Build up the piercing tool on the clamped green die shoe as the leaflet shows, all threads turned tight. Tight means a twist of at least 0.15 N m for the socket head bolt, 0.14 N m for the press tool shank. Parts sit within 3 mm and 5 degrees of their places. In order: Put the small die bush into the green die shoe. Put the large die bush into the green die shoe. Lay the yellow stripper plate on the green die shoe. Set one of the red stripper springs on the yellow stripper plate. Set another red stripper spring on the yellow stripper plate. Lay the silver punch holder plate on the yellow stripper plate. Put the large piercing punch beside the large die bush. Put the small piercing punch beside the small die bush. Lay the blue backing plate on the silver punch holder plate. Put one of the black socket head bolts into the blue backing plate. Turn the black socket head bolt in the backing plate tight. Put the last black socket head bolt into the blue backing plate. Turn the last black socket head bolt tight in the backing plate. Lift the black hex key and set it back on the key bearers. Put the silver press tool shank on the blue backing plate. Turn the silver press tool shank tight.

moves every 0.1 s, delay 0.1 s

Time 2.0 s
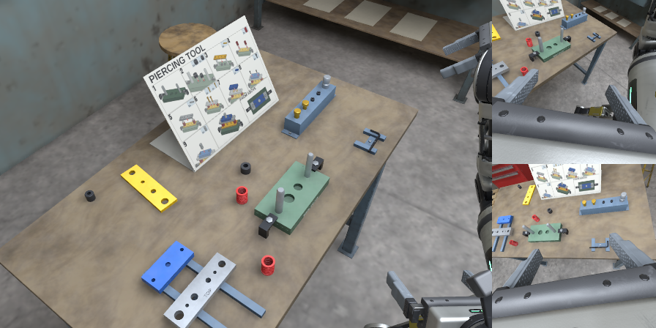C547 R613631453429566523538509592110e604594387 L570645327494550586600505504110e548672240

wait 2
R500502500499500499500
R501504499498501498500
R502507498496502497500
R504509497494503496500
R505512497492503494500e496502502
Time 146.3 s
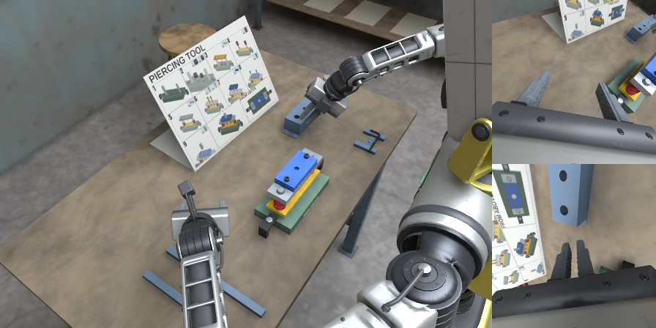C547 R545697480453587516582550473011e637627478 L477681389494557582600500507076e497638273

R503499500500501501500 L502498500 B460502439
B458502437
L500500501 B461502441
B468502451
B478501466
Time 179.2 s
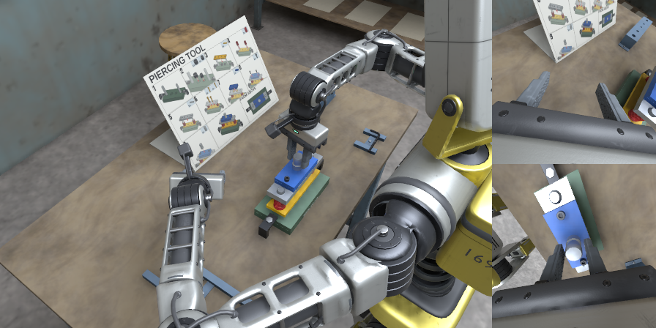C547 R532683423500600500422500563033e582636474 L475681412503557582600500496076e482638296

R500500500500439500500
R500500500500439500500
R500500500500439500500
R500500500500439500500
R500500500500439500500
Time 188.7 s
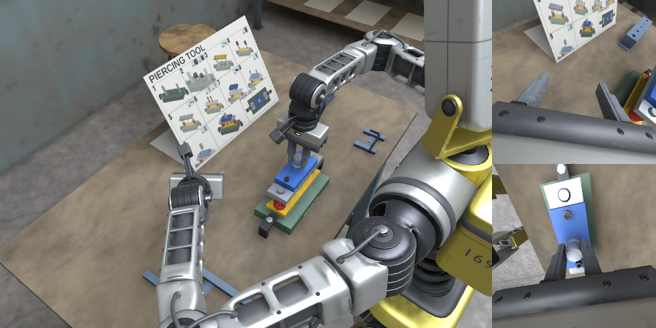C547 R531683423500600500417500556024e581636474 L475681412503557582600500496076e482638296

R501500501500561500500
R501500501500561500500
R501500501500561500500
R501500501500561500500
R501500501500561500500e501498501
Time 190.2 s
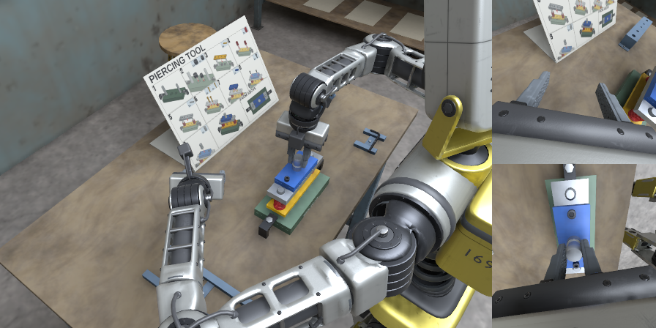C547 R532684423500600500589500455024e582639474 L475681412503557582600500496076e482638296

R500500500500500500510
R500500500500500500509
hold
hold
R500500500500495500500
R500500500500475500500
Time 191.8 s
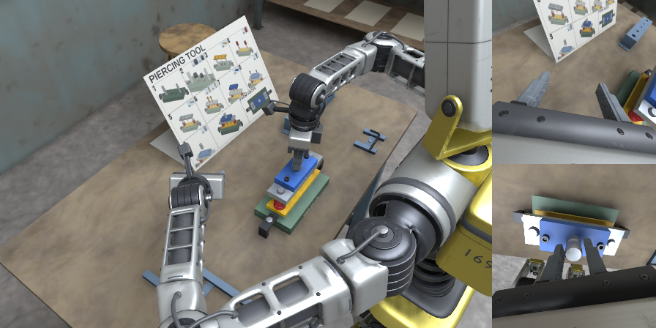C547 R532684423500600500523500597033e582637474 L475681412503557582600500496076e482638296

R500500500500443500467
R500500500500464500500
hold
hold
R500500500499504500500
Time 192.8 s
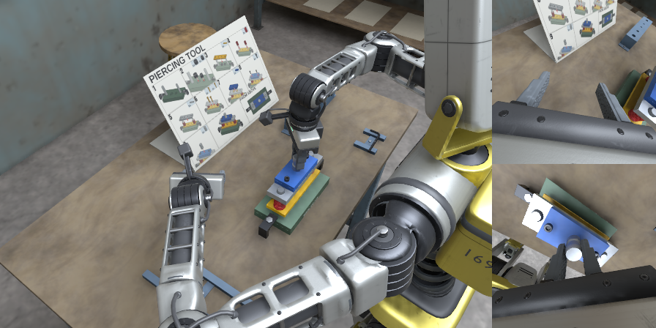C547 R532684423500600500492500600024e582637474 L475681412503557582600500496076e482638296

R500500501500561500500
R500500501500561500500
R500500501500561500500
R500500501500561500500
R500500501500562500500e501498501
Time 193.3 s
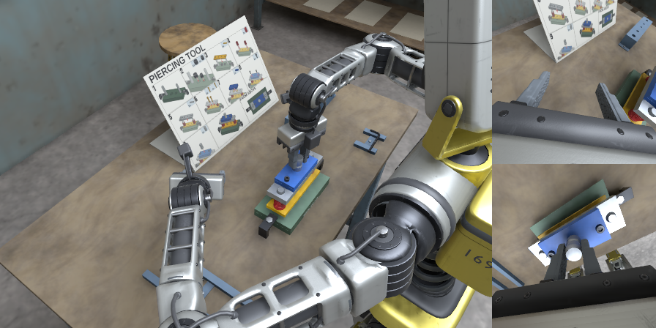C547 R532684423500600500586500551024e582638474 L475681412503557582600500496076e482638296

R501500501500562500500
R501500500500558500500
R500500500500538500500
R500500500
R500500500500504500500
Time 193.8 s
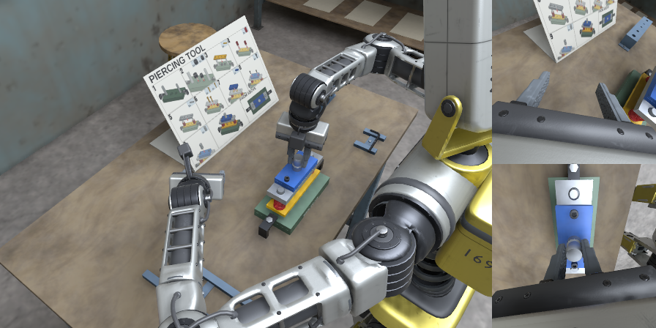C547 R532684423500600500592500461024e582638474 L475681412503557582600500496076e482638296

hold
hold
R500500500500501500511
hold
hold
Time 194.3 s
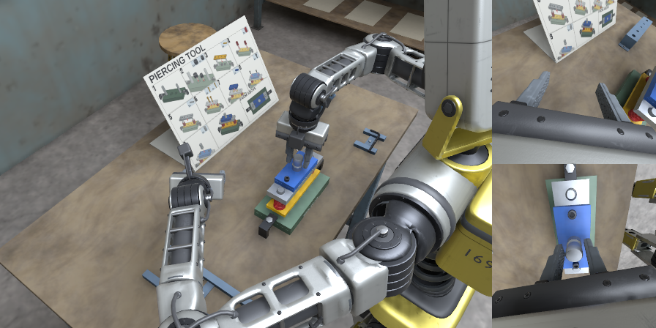C547 R532684423500600500590500456035e582638474 L475681412503557582600500496076e482638296

hold
R500497500
R500486500
R500474503502496499505e497476500
R502473517508482497500e501459501
R502478533514466496511e507454502
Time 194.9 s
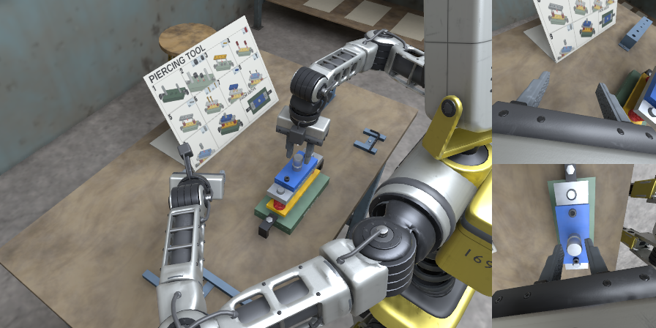C547 R532678424500600501590500457040e581634474 L475681412503557582600500496076e482638296

R501488544519456497500e512467504
R500497547522451500509e520482509
R498502545522449504500e530492514
R496503543522448508509e542498518
R495504540520448512500
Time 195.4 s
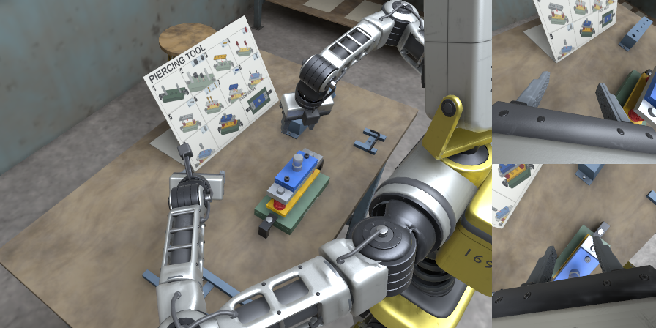C547 R531673445487594532594501534060e590619478 L475681412503557582600500496076e482638296

R495505536517449515508
R495507531513452517500
R495507528509456517500e578520503
R497507524505463515500e565515496
R498507520503469513500e547506493
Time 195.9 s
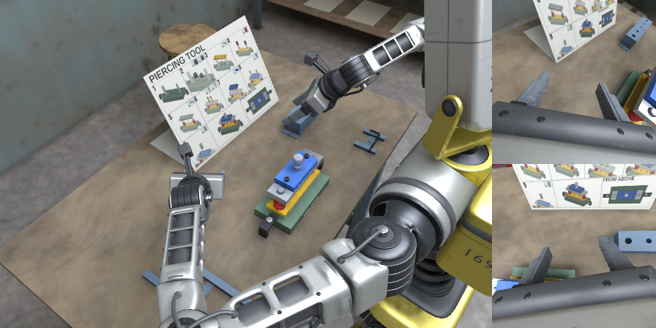C547 R529676463436574521532500595077e627627486 L475681412503557582600500496076e482638296

R499507517501475512500e529501493
R499506514500482509500
R500506511500486507500
R500507510500488506500
R500505508500492504500
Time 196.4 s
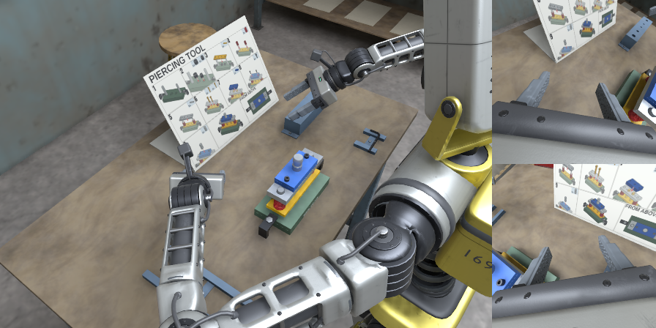C547 R528680471420560491489500599077e641628483 L475681412503557582600500496076e482638296

R499502503500496502500
R499500500
hold
hold
hold
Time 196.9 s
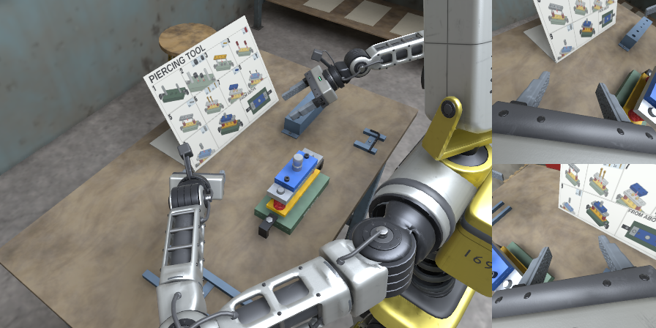C547 R528681473419557485482500598077e642630483 L475681412503557582600500496076e482638296

hold
hold
hold
hold
hold
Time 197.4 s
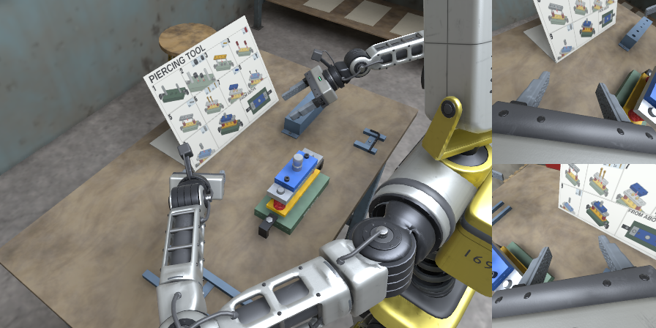C547 R528681473419557485482500598077e642630483 L475681412503557582600500496076e482638296

hold
hold
hold
hold
hold
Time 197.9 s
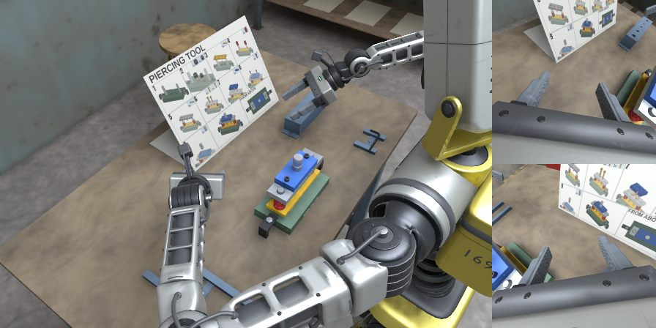C547 R528681473419557485482500598077e642630483 L475681412503557582600500496076e482638296

done
